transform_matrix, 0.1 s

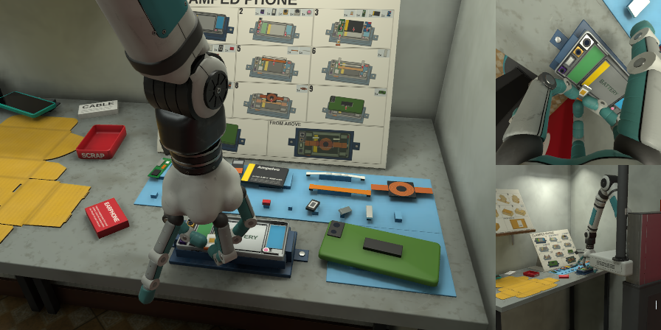R 462 -29 36, 4 1 -100, 2 -100 -1, 12, tips 0 -12 133, 103 -34 137, 9 12 133, -8 11 132, -103 -34 136. Base. Camera 81 -281 485, 74 37 -57, 42 -91 -4
matrix: 0.999 0.022 0.040 0.462 0.022 -1.000 0.008 -0.029 0.040 -0.007 -0.999 0.036; gripper: 0.012; thumb: 0.000 -0.012 0.133; index: 0.103 -0.034 0.137; middle: 0.009 0.012 0.133; ring: -0.008 0.011 0.132; little: -0.103 -0.034 0.136
base: 0.000 0.000 0.000

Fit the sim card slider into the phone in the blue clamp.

matrix: 0.999 -0.004 0.044 0.440 -0.005 -1.000 0.013 -0.017 0.044 -0.013 -0.999 0.033; gripper: 0.008; thumb: 0.000 -0.011 0.132; middle: 0.007 0.010 0.131; little: -0.103 -0.034 0.137
